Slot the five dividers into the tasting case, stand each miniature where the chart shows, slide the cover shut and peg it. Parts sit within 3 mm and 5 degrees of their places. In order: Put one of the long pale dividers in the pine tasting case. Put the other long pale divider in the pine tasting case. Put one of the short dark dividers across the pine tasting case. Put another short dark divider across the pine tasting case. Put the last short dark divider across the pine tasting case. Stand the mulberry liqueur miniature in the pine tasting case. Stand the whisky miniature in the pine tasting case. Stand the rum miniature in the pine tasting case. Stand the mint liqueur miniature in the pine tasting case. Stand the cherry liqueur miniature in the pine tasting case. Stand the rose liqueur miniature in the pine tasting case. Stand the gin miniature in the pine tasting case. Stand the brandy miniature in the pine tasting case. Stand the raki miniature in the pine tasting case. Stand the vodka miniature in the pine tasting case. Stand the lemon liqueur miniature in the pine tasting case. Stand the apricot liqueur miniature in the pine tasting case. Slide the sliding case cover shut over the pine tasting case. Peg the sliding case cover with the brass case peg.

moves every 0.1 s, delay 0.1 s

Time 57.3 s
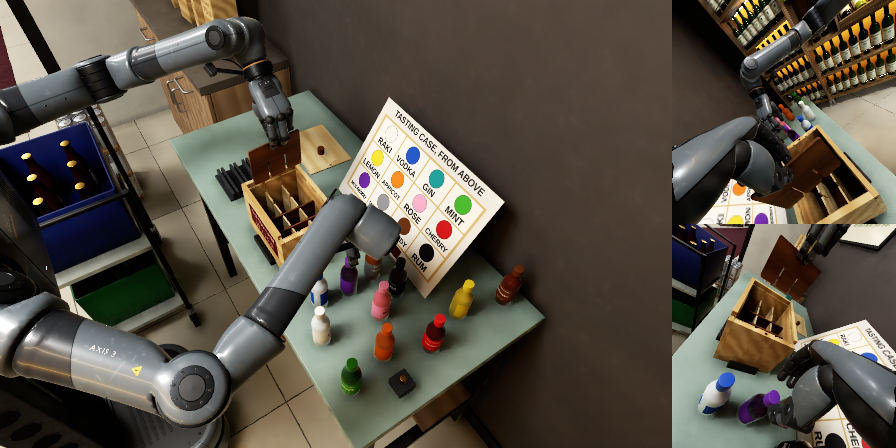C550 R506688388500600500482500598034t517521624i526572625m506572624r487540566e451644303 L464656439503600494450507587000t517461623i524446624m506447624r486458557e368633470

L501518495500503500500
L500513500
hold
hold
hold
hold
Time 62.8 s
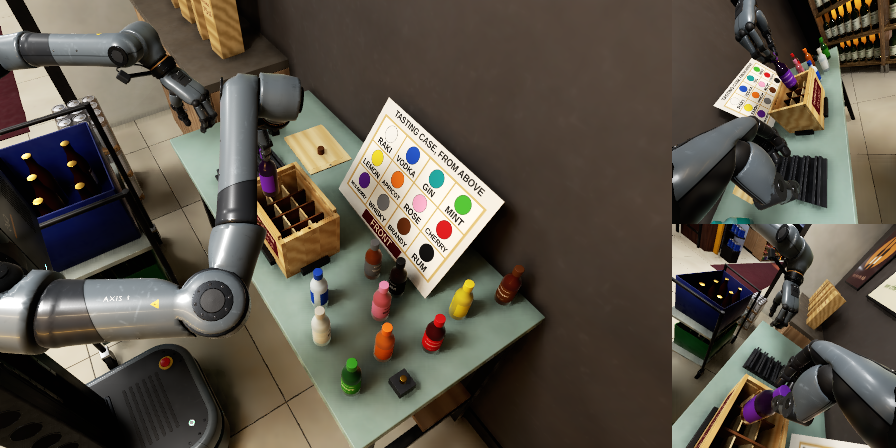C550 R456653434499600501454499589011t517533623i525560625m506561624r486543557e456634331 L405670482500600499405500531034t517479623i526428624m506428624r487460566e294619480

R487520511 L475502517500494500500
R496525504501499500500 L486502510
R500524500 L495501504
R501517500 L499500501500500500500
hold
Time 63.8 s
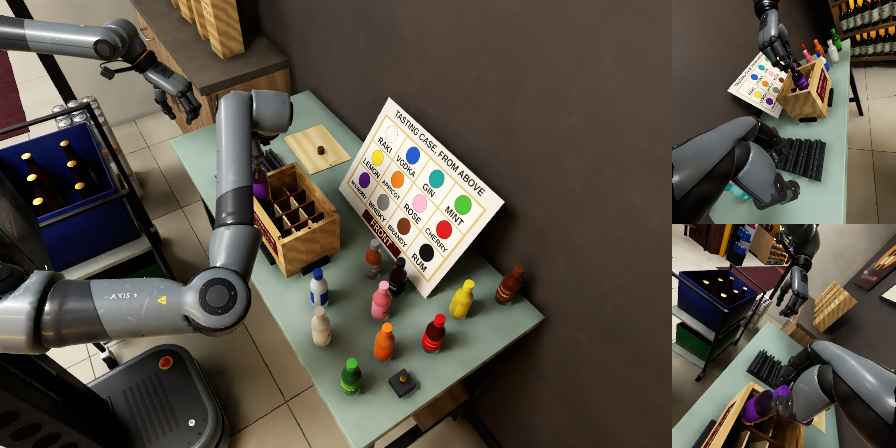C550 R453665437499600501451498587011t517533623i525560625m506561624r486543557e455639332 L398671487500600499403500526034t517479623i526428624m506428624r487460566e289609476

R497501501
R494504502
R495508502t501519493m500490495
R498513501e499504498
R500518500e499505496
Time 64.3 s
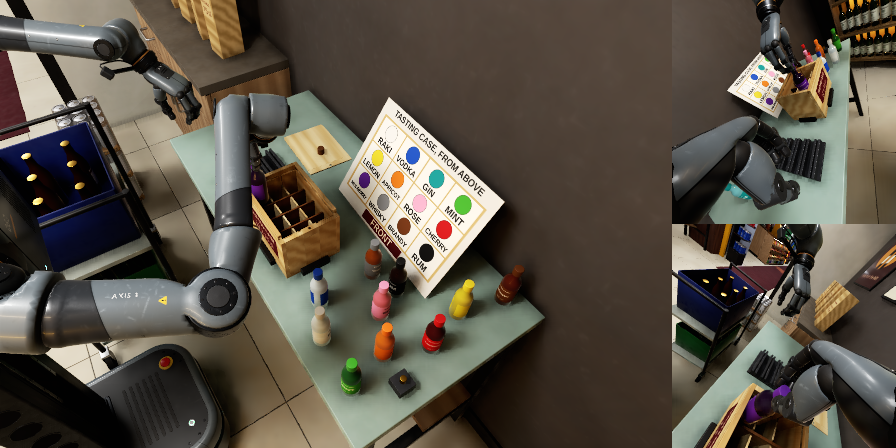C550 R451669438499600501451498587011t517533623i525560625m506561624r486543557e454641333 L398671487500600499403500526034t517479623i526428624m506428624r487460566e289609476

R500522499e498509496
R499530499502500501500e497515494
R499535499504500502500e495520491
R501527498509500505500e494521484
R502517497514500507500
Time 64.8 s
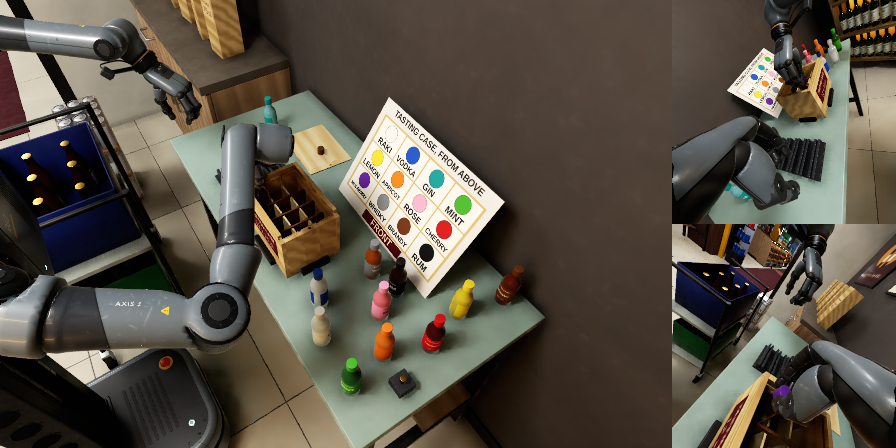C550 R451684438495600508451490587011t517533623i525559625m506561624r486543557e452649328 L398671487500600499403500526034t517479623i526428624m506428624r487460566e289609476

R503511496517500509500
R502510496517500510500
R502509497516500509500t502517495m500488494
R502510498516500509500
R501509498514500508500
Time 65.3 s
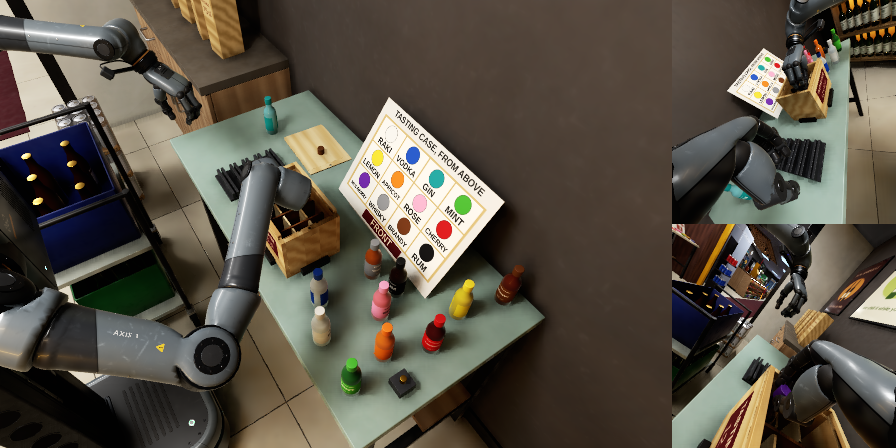C550 R452689437480591537456458579011t517535622i525561625m506563626r486543557e446662318 L398671486500600499403500526034t517479623i526428624m506428624r487460566e289609476

R500509499510500506500
R500509501506500503500
R499510502t502515496i499486495
hold
R498502502
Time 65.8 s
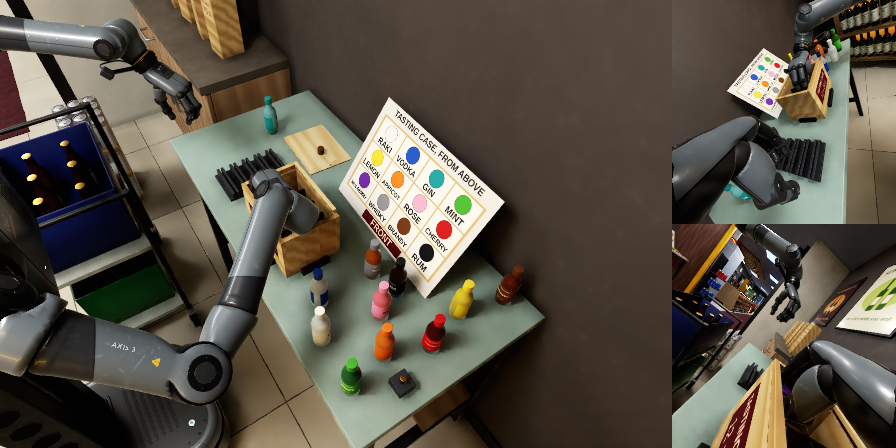C550 R452693436476586545458449575011t517535622i525562625m506564626r486543557e443667317 L398670486500600499403500526034t517479623i526428624m506428624r487460566e289609476

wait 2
R499502502501499502500t501507499i499493498m500493497
Rt500499500i500499500m500499500
Ri500501500m500501500
R499499502t500498500i500501500
R499490501t500499500i500502499m500502499
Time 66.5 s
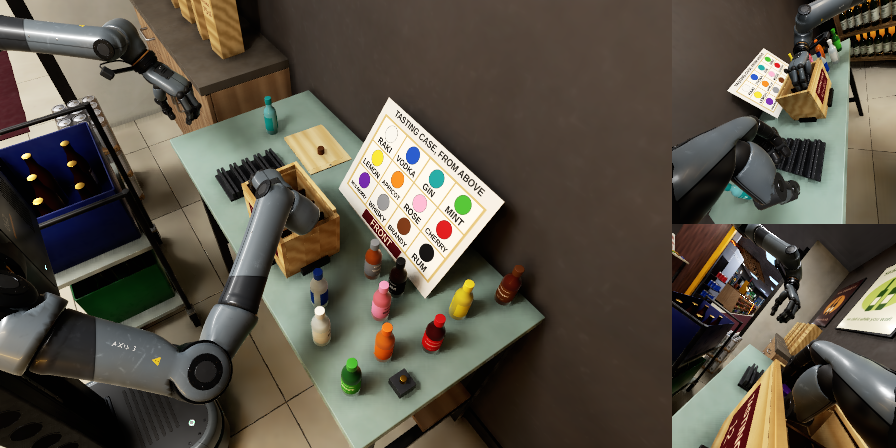C550 R452693437475586545458448575015t517533623i525563626m506565627r486543557e443667317 L398671487500600499403500526034t517479623i526428624m506428624r487460566e289609476

R499480501t500501500i500499500m500500499
R502475499t500497499i500505499m500506499r500500501
R508477495499500499500t500490500i501509499m500508499r500499505
R520483490497502498500t500490501m500506499r500498506e509485494
R532490484495504497500i500504500r500498507
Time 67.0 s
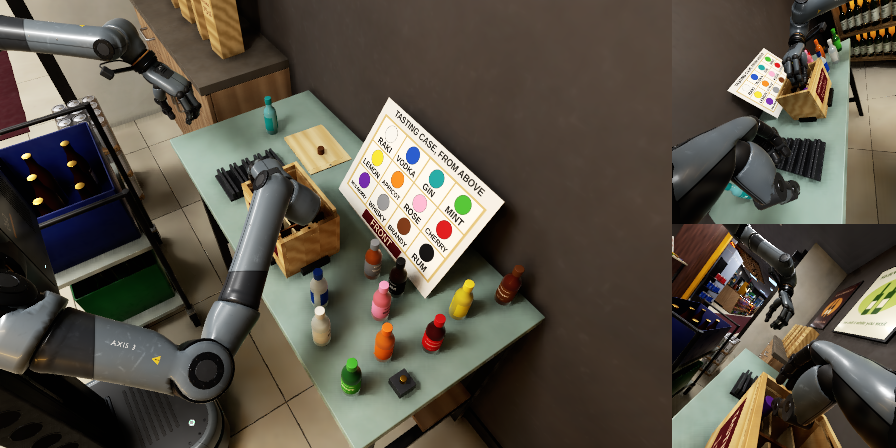C550 R455683436476586545458449575028t517526623i526570625m506572625r487542560e446662316 L397671487500600499403500526034t517479623i526428624m506428624r487460566e289609476

R540493480492505497500r500499505
R543494478491506496500t500499500m500499500
R544495478490506495500t500499500r500500502
R544496479490506495500
R544496479490506495500
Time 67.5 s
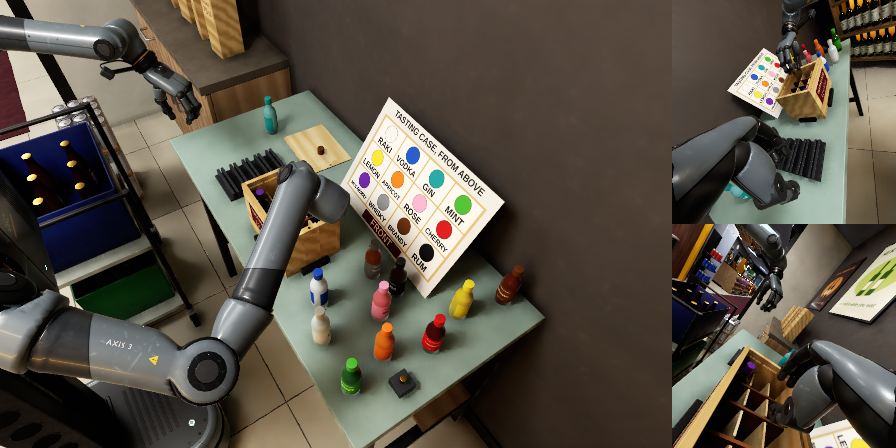C550 R478680423486594532463465586034t517522623i526572625m506572625r487540566e451653314 L398671487500600499403500526034t517479623i526428624m506428624r487460566e289609476

R545497478489507496500
R545498478489507496500e508480507
R544500479489506496500e507479510
R544501479489506496500
R544503479490506496500
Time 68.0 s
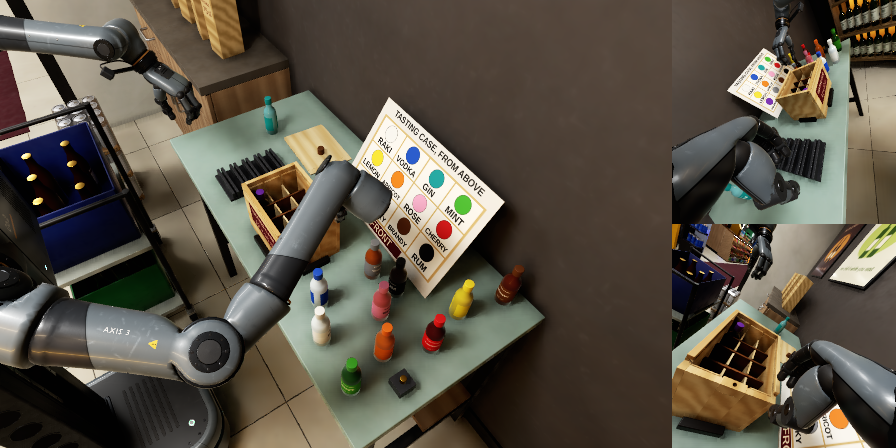C550 R503679410496599514473486595034t517521623i526572625m506572625r487540567e454642319 L398670487500600499403500526034t517479623i526428624m506428624r487460566e289609476

R541508481490506497500
R535513484491505498500
R522516490495503498500
R509516496498502498500
R502510499499501499500
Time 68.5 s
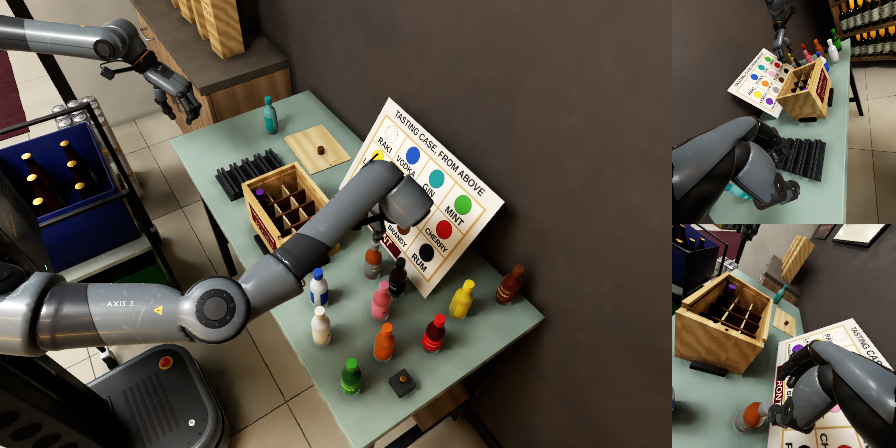C550 R520685401500600500481500598034t517521623i526572625m506572625r487540567e455638329 L398671487500600499403500526034t517479623i526428624m506428624r487460566e289609476

hold
hold
hold
R499508499
R499516497t500502500i500497500m500497500
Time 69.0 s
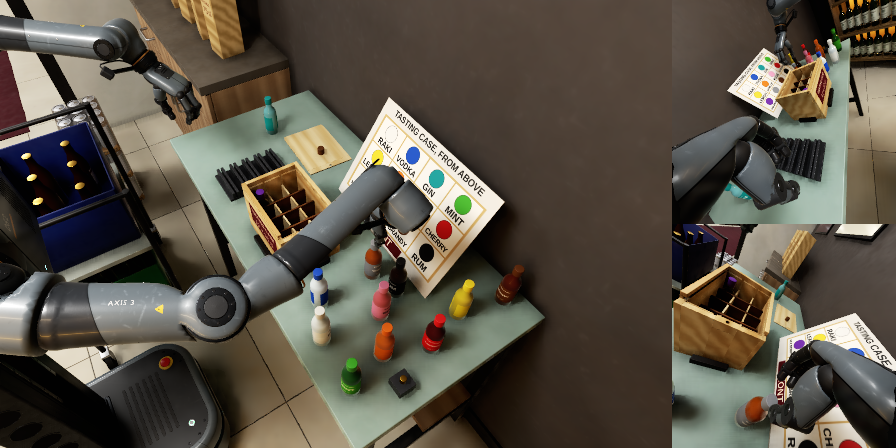C550 R520687401501600500481501598034t517521623i526572625m506572625r487540567e455639329 L398671487500600499403500526034t517479623i526428624m506428624r487460566e289609476

R499518498t500505500i500495500m500495500
R500515499i500495500m500495500
R500509500t500504500i499495500m500495500
Rt500504500i499495500m500495500
Ri499495500m500495500
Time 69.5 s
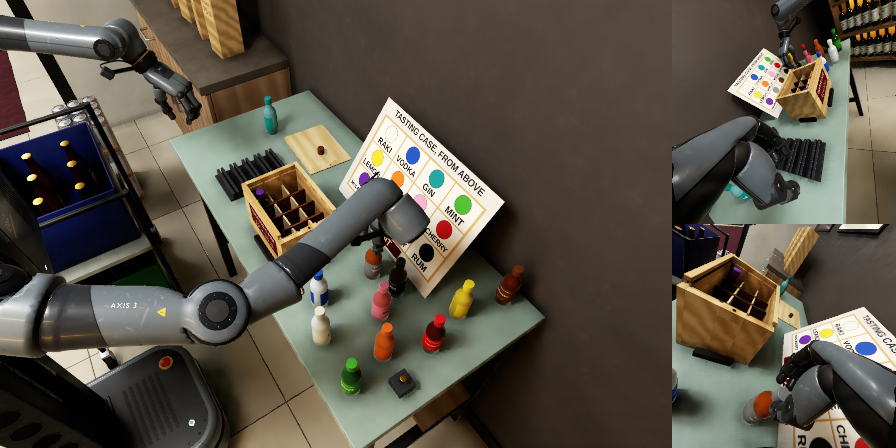C550 R520694400500600500481501598022t517527623i525566625m506566625r487540567e454642329 L398671487500600499403500526034t517479623i526428624m506428624r487460566e289609476

Rt500504500i499494500m500495500
Rt500504500i499494500m500495500
Rt500499500i499494500m500495500
Rt500503499i500498499m500498499
Rt501513497i500495498m500496498r500500498
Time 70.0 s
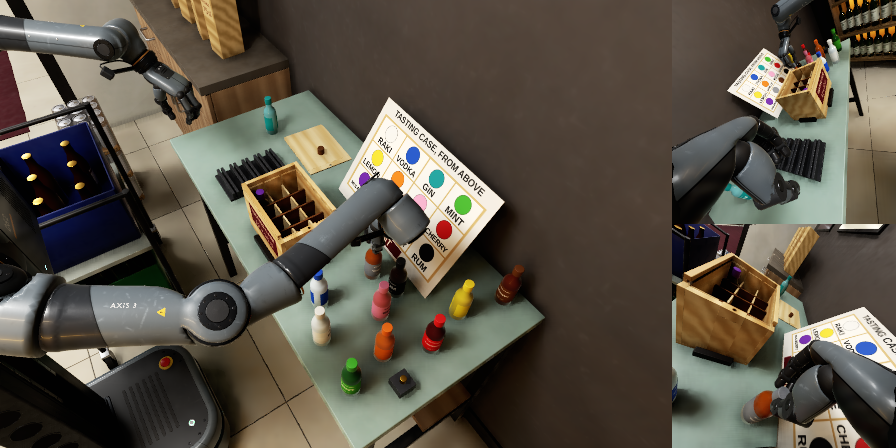C550 R520694400501600500481500598015t517528624i524558625m506559625r487540567e454642329 L398671487500600499403500526034t517479623i526428624m506428624r487460566e289609476

Rt502521494i499493497m500493496r500500497
Rt502522492i499490496m500491495r500500497
R500498500t502521493i499489496m500489495r500500497
R499488500r500500497
R499475501r500500497
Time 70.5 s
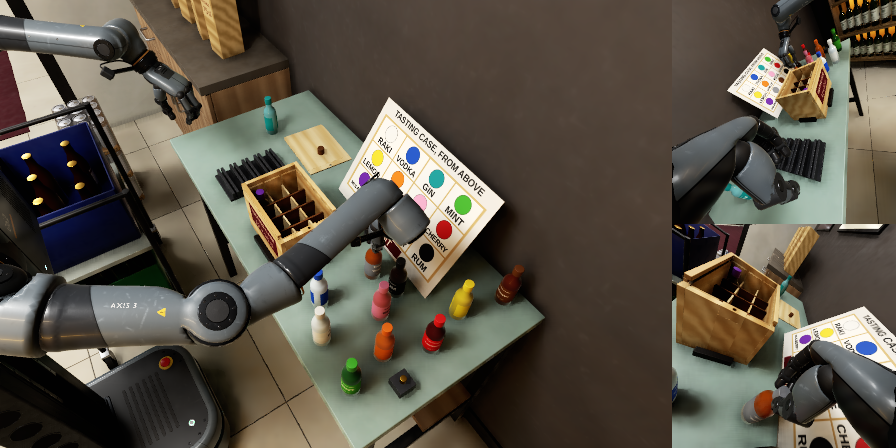C550 R520694400500600499481501598011t517531623i525558625m506560625r487540563e455641328 L398671487500600499403500526034t517479623i526428624m506428624r487460566e289609476

R496462502500498500500r500500497
R491453504500496500500e504481494
R485451506500496500500r500501497
R479453509500495500500
R473458512500495500500
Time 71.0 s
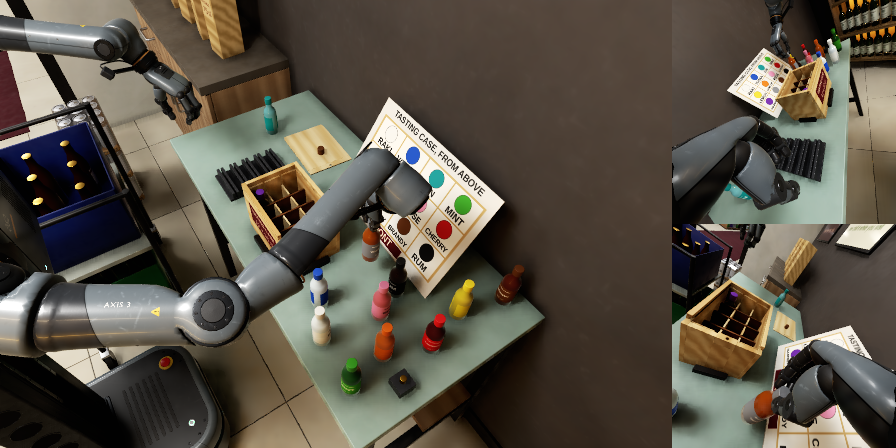C550 R514670403501600499475501597011t517531623i524558625m506559625r487541558e456634325 L398671487500600499403500526034t517479623i526428624m506428624r487460566e289609476

R468462515501495501500r500501499
R463468517501494501500
R460472519500494501500
R457477520500495501500e500495498
R455481520501495501500e501495499
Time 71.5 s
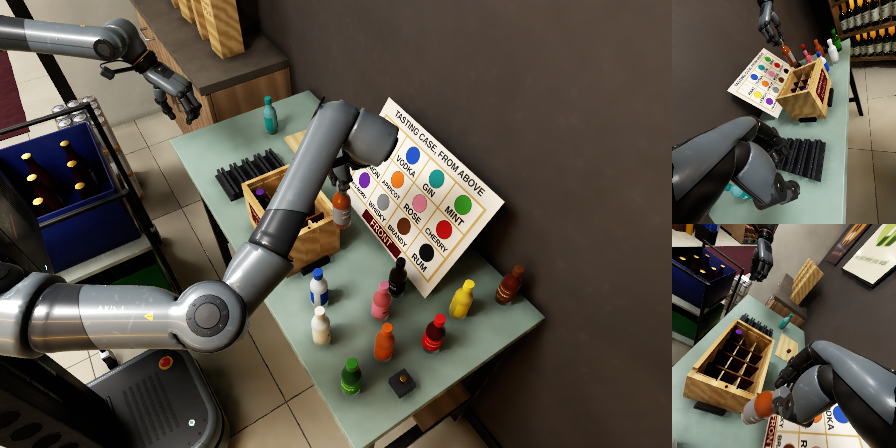C550 R496654412501600500466500594011t517531623i524558625m506560625r487542557e457630322 L398671487500600499403500526034t517479623i526428624m506428624r487460566e289609476

R455484520501495500500
R455486521500495500500
R454490522500495501500
R454495522501495501500
R458505519501495501500
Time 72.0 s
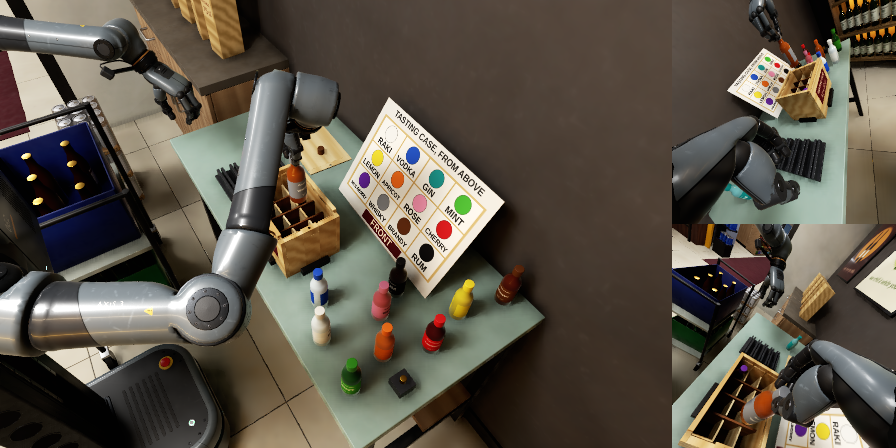C550 R471647424500600501458499591011t517531623i524558625m506559625r487542557e457630326 L398671487500600499403500526034t517479623i526428624m506428624r487460566e289609476

R465515515500495501500
R479527509500496500500
R492536504501497500500
R499532501e498513495
R500522499
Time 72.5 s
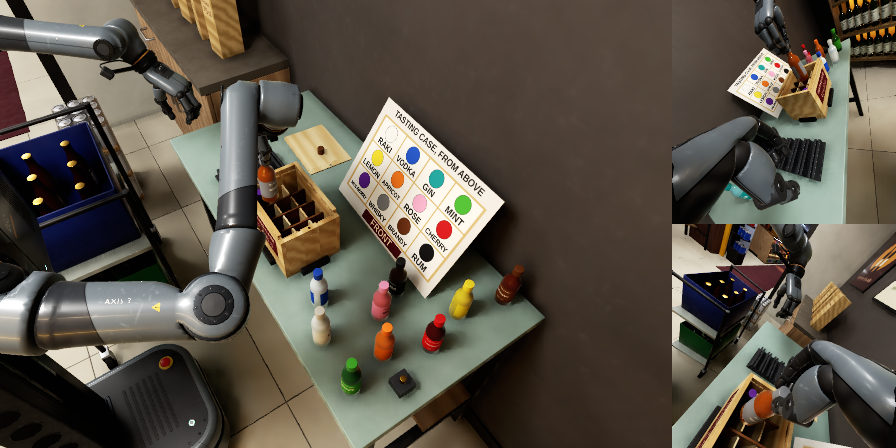C550 R459660431500600501451499587011t517531623i524558625m506559625r487542557e456638327 L398671487500600499403500526034t517479623i526428624m506428624r487460566e289609476

R500511499
hold
hold
hold
R498500497
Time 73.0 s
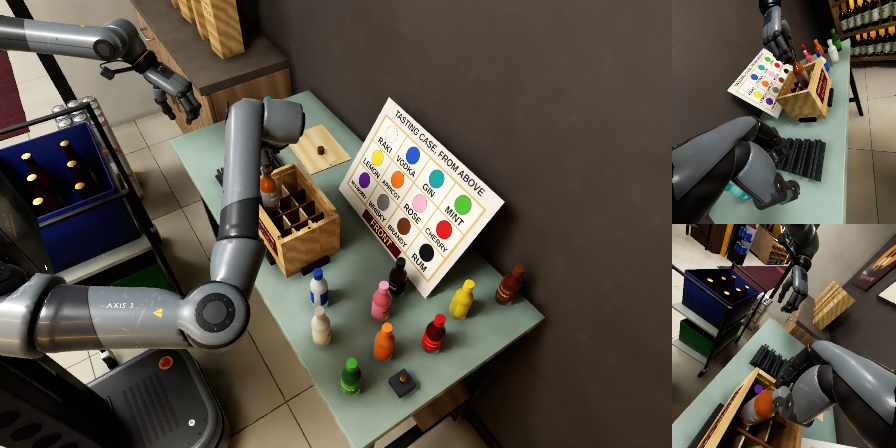C550 R459664430500600502451498587011t517531623i524558625m506559625r487542557e455639326 L398671487500600499403500526034t517479623i526428624m506428624r487460566e289609476

R496502494
R496504494
R497507496
R498512498
R499516500
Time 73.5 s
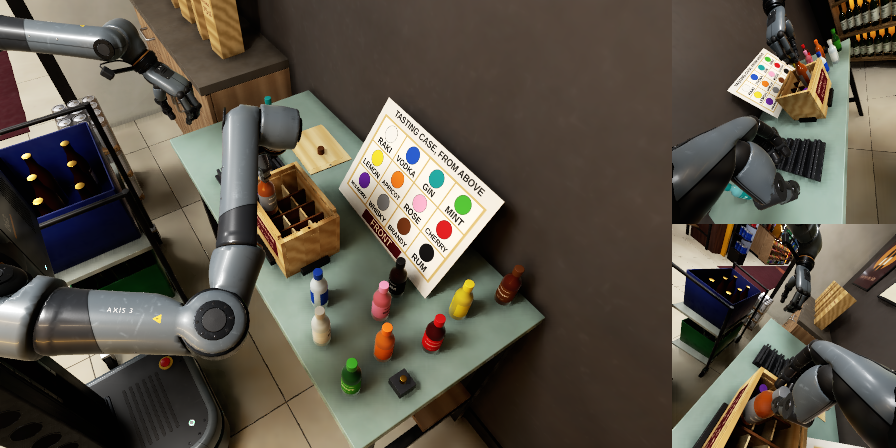C550 R457667428500600502451498587011t517531623i524558625m506559625r487542557e455641323 L398671487500600499403500526034t517479623i526428624m506428624r487460566e289609476

R500524501
R500533501
R499537501499500500500
R500536501
R500528501499500499500
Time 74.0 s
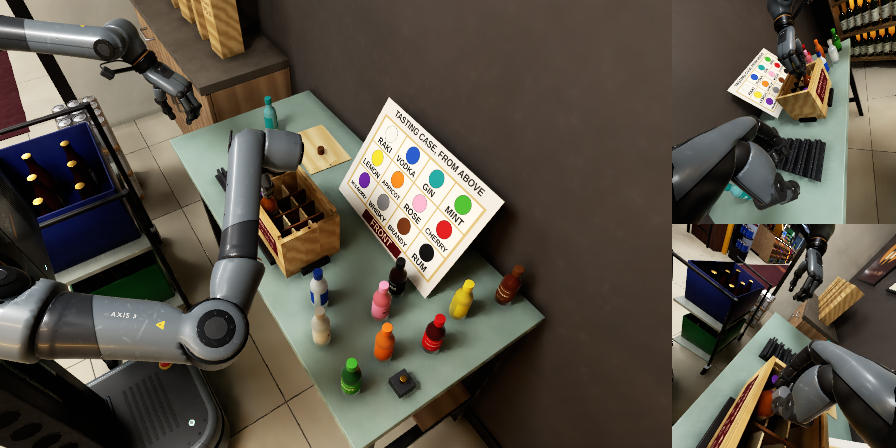C550 R457684429499600501451499587011t517531623i524558625m506559625r487542557e453648323 L398671487500600499403500526034t517479623i526428624m506428624r487460566e289609476

R499519500499500499500
R500513500
R500510499
R500505499
hold
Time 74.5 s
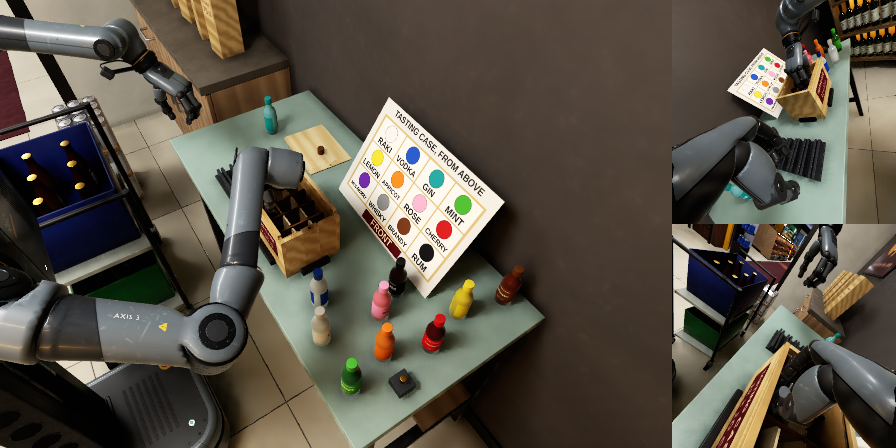C550 R457693429500600500451500587011t517531623i524558625m506559625r487542557e452651323 L398671487500600499403500526034t517479623i526428624m506428624r487460566e289609476

hold
Rt502516495i499492497m500492496r500501500
Rt501505499i500497499m500497499r500501500
Rt500499500i500501500m500501500r500499500
R500499500t500499500i500501500m500501500r500499500
R500489500t500499500i500502500m500502500e503492500
R501479500t500501500i500500499m500500499
R505475497t500498500i500503500m500503500
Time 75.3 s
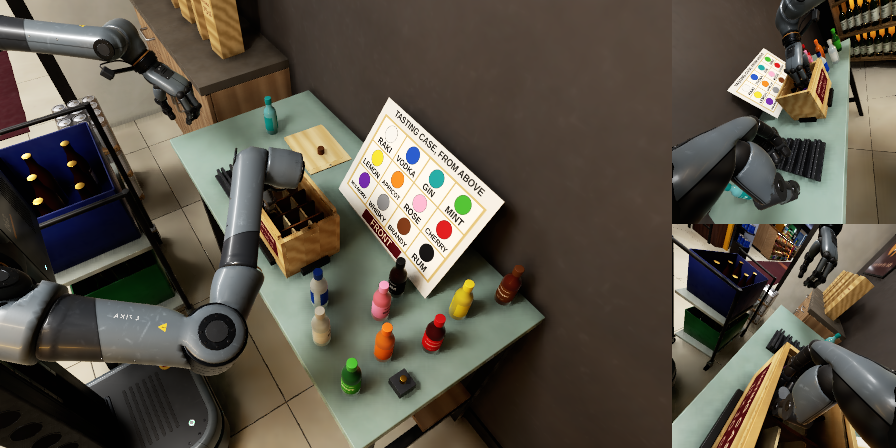C550 R457690429500600500451500587016t517529624i525560625m506562625r487542557e453648323 L398671487500600499403500526034t517479623i526428624m506428624r487460566e289609476

R512478493500501500500t500492500i501511500m500510500r500499504
R526485486500505500500i501512500m500510500r500499505
R539491480499508500500i501508500m500507500r500499505
R547494477500510500500r500500506
R549496475500512500500r500500505
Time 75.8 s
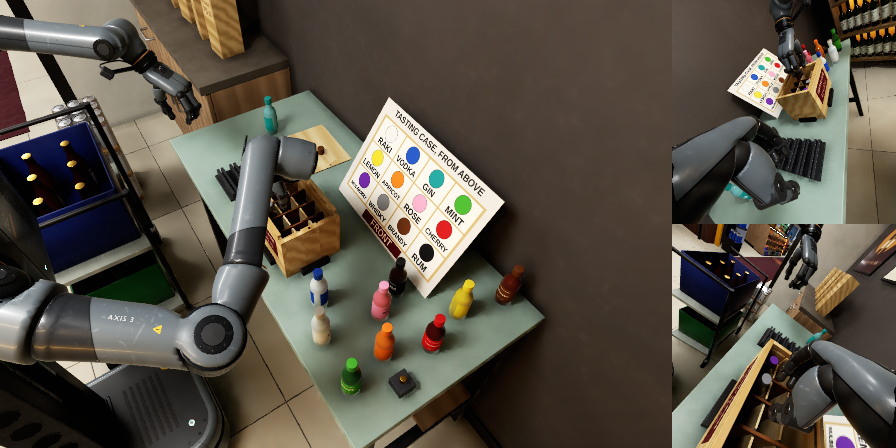C550 R471681422501600499459501591034t517522624i526572624m506572624r487540562e454644318 L398671487500600499403500526034t517479623i526428624m506428624r487460566e289609476

R549497474500512500500
R549496475500512500500
R549497475500512500500e502491493
R549497475500512499500e502491495
R549498475500512499500e502492499
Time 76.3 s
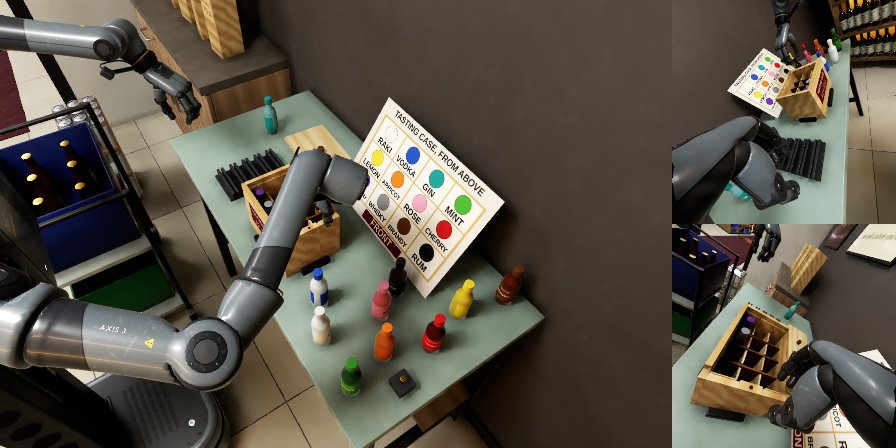C550 R498679407500600500481500598034t517521624i526572624m506572625r487541566e454641313 L398671487500600499403500526034t517479623i526428624m506428624r487460566e289609476

R549499475500512499500
R549501475500512499500
R548503476500512500500
R545508477500511500500
R540512480500509499500
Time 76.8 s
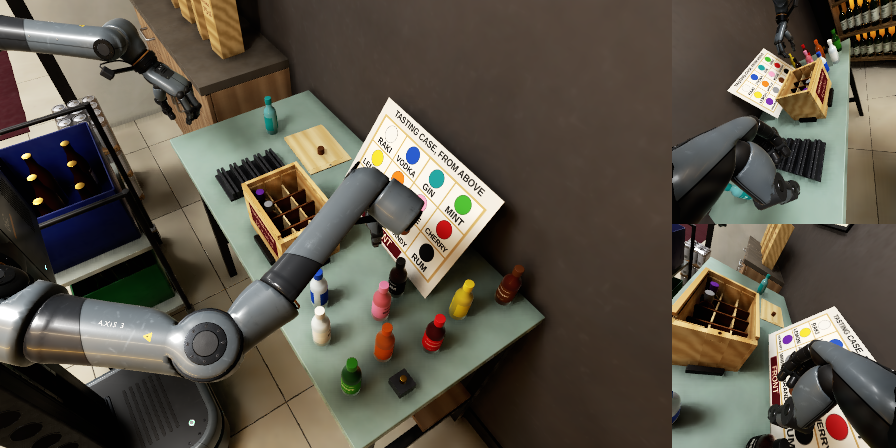C550 R524680393500600500503500600034t517521624i526572624m506572625r487541566e456637318 L398671487500600499403500526034t517479623i526428624m506428624r487460566e289609476

R526516487499506499500
R512517495499503499500
R504511499
hold
hold
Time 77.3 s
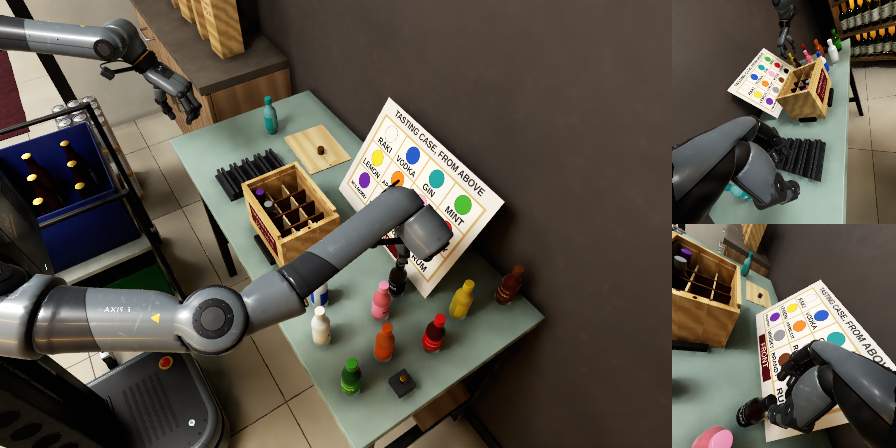C550 R534687388500600499511501599034t517521624i526572624m506572625r487541566e456637324 L398671487500600499403500526034t517479623i526428624m506428624r487460566e289609476

hold
R498508499
R498516497t500503500i500498500m500497500
R499518498t500505500i500496500m500495500
R499515499t500505500i500496500m500495500
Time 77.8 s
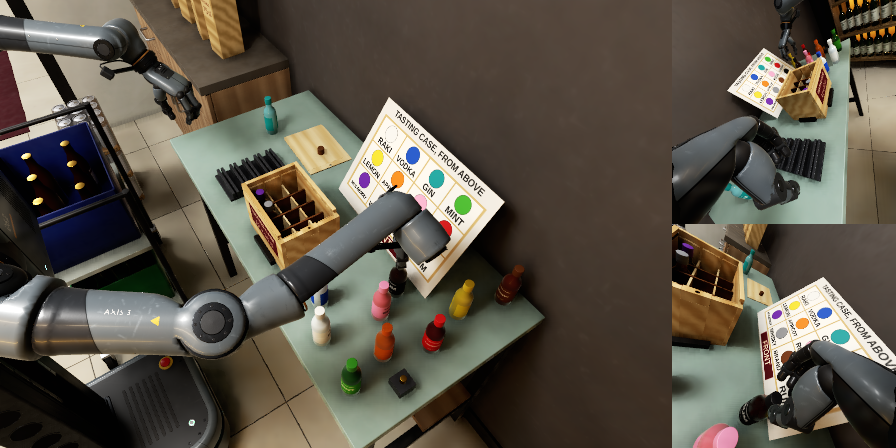C550 R534691387501600499511501599032t517522624i526571625m506570625r487541566e455640323 L398671487500600499403500526034t517479623i526428624m506428624r487460566e289609476

R499509500t500505500i500496500m500495500
Rt500504500i500496500m500495500
Rt500504500i500496500m500495500
Rt500504500i500495500m500495500
Rt500504500i500495500m500495500
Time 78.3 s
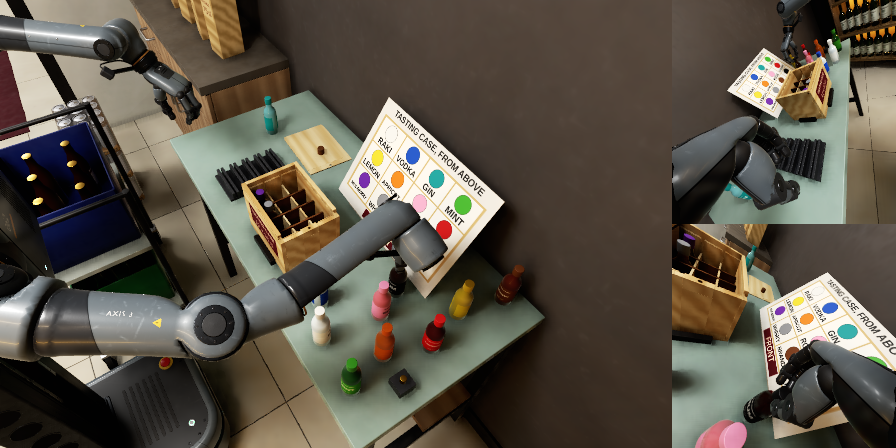C550 R533694387501600499511501599018t517529624i525564625m506563625r487541566e455641323 L398671487500600499403500526034t517479623i526428624m506428624r487460566e289609476

Rt500499500i500495500m500500499
Rt500499500i500495500m500500499
Ri500495500
Rt500506499i500499500m500498500
Rt501513496i500497498m500495498r500500498
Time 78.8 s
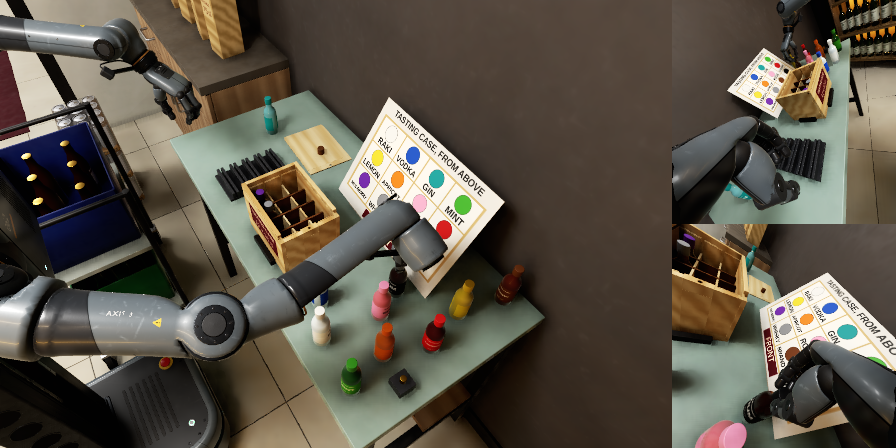C550 R533694387501600499511501599015t517528624i524558625m506562624r487541566e455641323 L398671487500600499403500526034t517479623i526428624m506428624r487460566e289609476

R500498500t501512497r500500497
R500488500t501512497i500495498m500494498
R498474501t501513496i500494498m500493497r500500497
R491460503500496500500t501514496i499493498m500492497r500500497e503485489
R483452505500492500500e502484487
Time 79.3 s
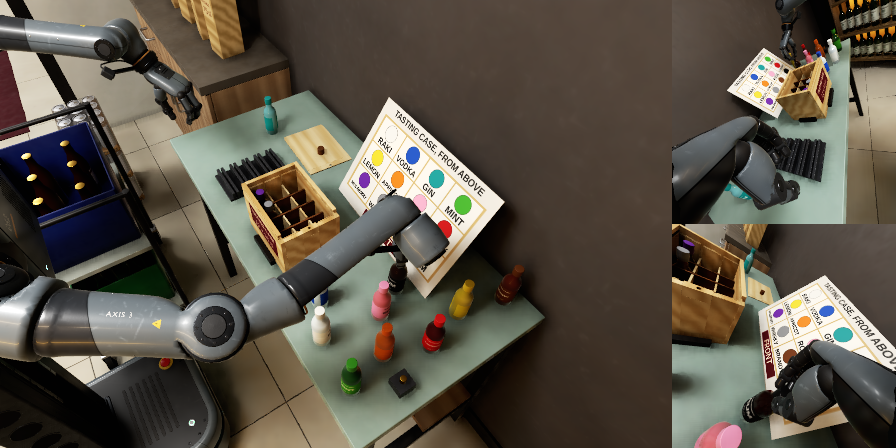C550 R532684388501600499509501600011t517532623i525558624m506562625r487541562e456638320 L398671487500600499403500526034t517479623i526428624m506428624r487460566e289609476

R474453509501490500500t502516495i499492497m500491496r500500497e502486485
R466458512501489500500t502518494i499491497m500490496
R460464514500488501500t502519493m500489495r500501497
R456470515500488501500
R453475517501488501500r500501498
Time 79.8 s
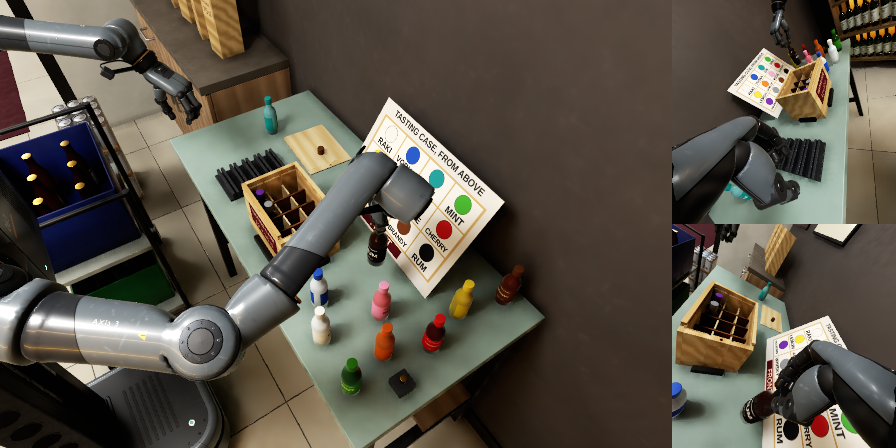C550 R516665394501600500490500600011t517532623i524558624m506561624r487541558e456633312 L398671487500600499403500526034t517479623i526428624m506428624r487460566e289609476

R452478517501488501500
R451481517500488501500
R450482518500488500500
R449484519501488501500e500498500
R449486518501489501500e501497503
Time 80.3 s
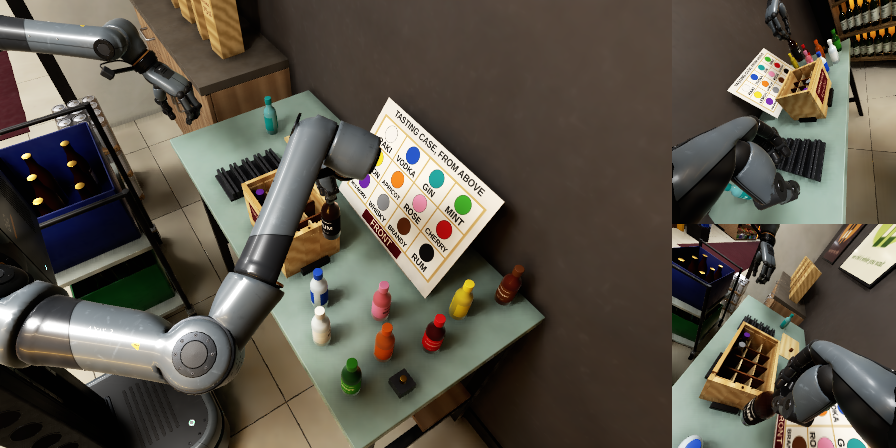C550 R489654404501600501468500595011t517533623i524558624m506561624r487542557e455632310 L398671487500600499403500526034t517479623i526428624m506428624r487460566e289609476

R453492517500490501500e501500506
R460501514500490501500e501502507
R475514509500492501500e499508502
R489525504501495501500
R497528501
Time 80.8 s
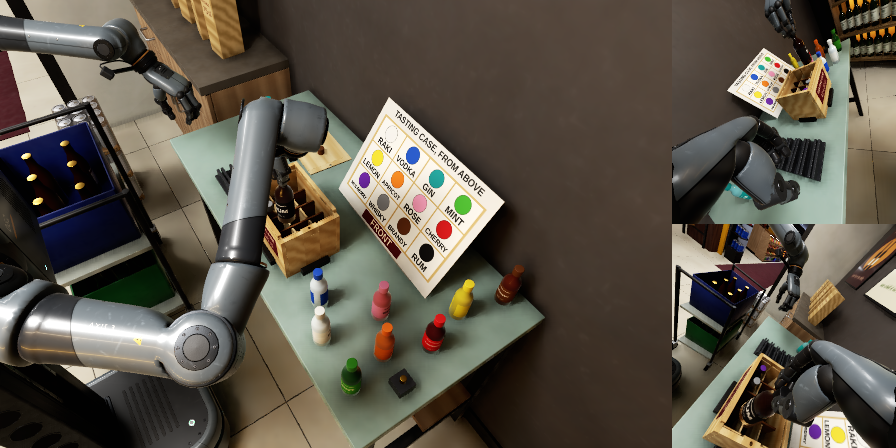C550 R469655412500600501453499588011t517533623i524558624m506561624r487542557e455635312 L398671487500600499403500526034t517479623i526428624m506428624r487460566e289609476

R500523500500499500500
R500512499
hold
hold
hold
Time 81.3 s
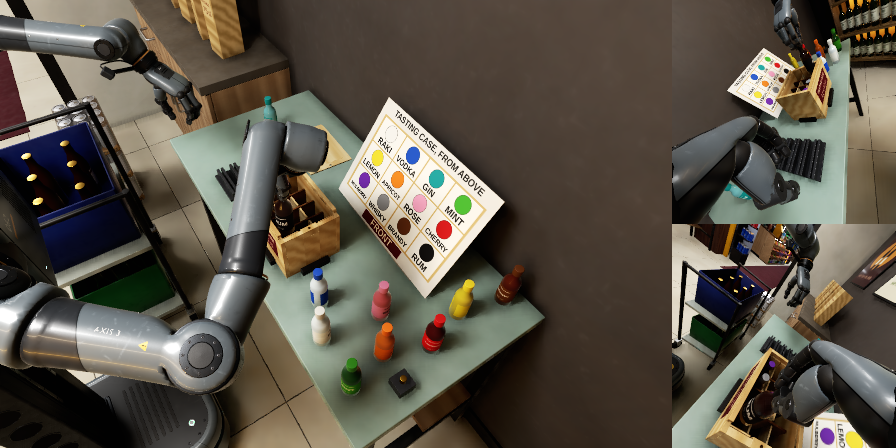C550 R469664412500600501451499587011t517533623i524558624m506561624r487542557e455638311 L398671487500600499403500526034t517479623i526428624m506428624r487460566e289609476

hold
hold
R501500497
R501502494
R501505493
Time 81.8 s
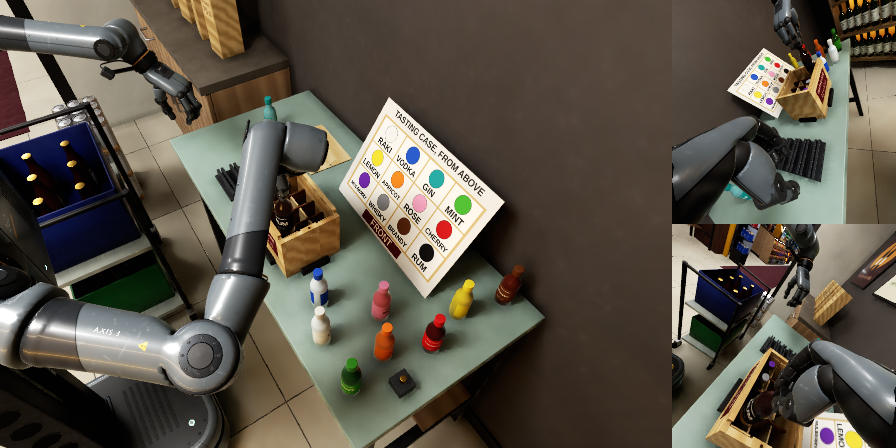C550 R469664411500600501451499587011t517533623i524558624m506561624r487542557e455638310 L398671487500600499403500526034t517479623i526428624m506428624r487460566e289609476

R501508494
R500512497
R499515499
R499524499
R499532498
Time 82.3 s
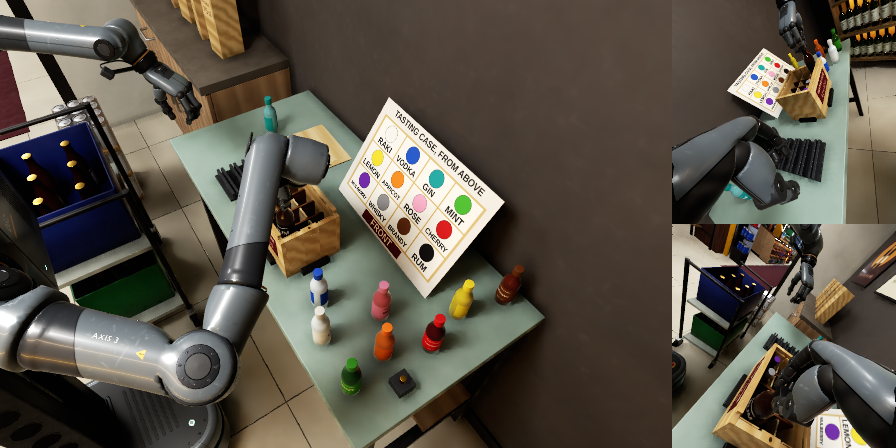C550 R469671409500600501451499587011t517533623i524558624m506561624r487542557e453641307 L398671487500600499403500526034t517479623i526428624m506428624r487460566e289609476

R498534500496500497500
R498531502491500494500
R498524504488500493500
R497518504486501492500
R498513503488501493500
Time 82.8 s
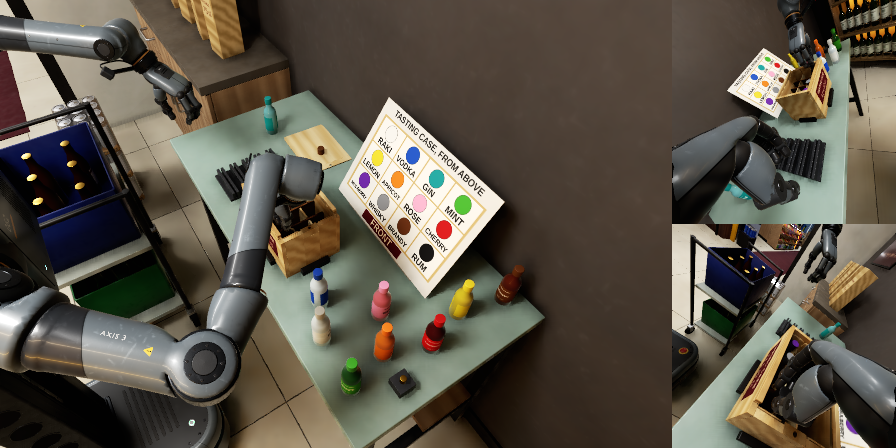C550 R469687409507599487452515586011t517532623i524557624m506561624r487542557e454644313 L398671487500600499403500526034t517479623i526428624m506428624r487460566e289609476

R499510501491500494500
R500509499
R500509499498500499500
R500507498
hold
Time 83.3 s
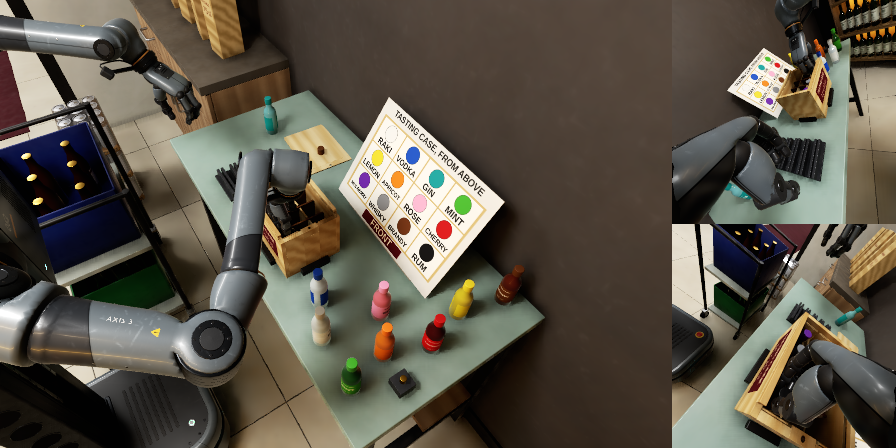C550 R468692410513596477453527584011t517531623i524556624m506561624r487542557e454644317 L398671487500600499403500526034t517479623i526428624m506428624r487460566e289609476

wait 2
Rt502516495i500495498m500492497r500501500
R501501499t500505499i500498499m500497499
Rt500499500i500501500m500501500r500499500
R500499499t500499500i500502500m500502500r500499500
R500489499t500498499i500502500m500502500e502492499
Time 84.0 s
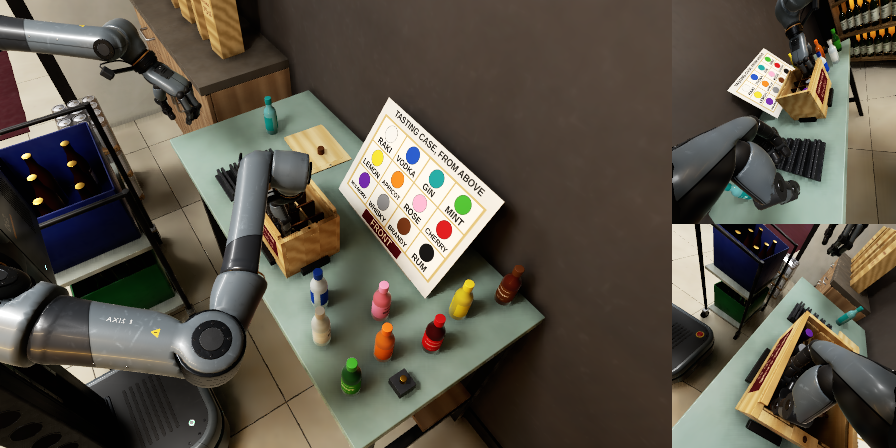C550 R468692410513596477453527584014t517529624i524558624m506562624r487542557e454644317 L398671487500600499403500526034t517479623i526428624m506428624r487460566e289609476

R501477498t500499500i500501500
R503471493t500496500i500503500m500502500
R506473486t500492500i501512500m500509500r500499504
R514479471502499501500t500493500i501512501m500508501r500499505
R520487458504498502500i501509501r500499505
